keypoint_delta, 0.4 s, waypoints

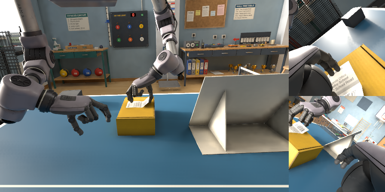R -173 269 483, 35 93 14, 89 -37 25, 80, tips 15 -1 124, 25 94 126, 5 94 125, -11 40 66, -27 38 59. L -34 297 751, -12 99 1, 99 12 -3, 69, tips 15 0 122, 24 -84 125, 5 -84 125, -11 -40 66, -27 -38 59. Base. Camera 401, -1 35 94, 100 4 0

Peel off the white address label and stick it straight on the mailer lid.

R500500500496502499504498501t500500500i500501500m500500500r500500500l500500500 L472506502538485497555518497t501490501i500500500r500500499l500500499 B500500500
